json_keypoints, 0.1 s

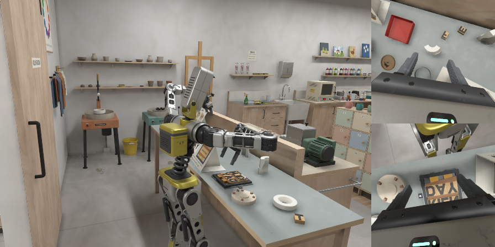R 225 -168 167, -39 12 -91, 18 98 5, 110. L 532 415 334, 48 19 -86, -5 -97 -25, 70. Base. Camera -821 -1279 745, 53 81 -23, 84 -54 2
{"right": {"points": [271.0, -182.9, 276.3, 212.7, -231.9, 163.1, 236.5, -104.4, 170.1]}, "left": {"points": [474.6, 392.0, 437.1, 529.5, 371.4, 323.0, 534.4, 458.9, 345.5]}, "base": [0.0, 0.0, 0.000]}

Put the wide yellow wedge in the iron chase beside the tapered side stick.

{"right": {"points": [260.1, -181.9, 309.5, 215.9, -230.6, 190.0, 239.6, -103.2, 199.9]}, "left": {"points": [474.7, 391.8, 437.2, 529.6, 371.2, 323.1, 534.5, 458.7, 345.6]}}
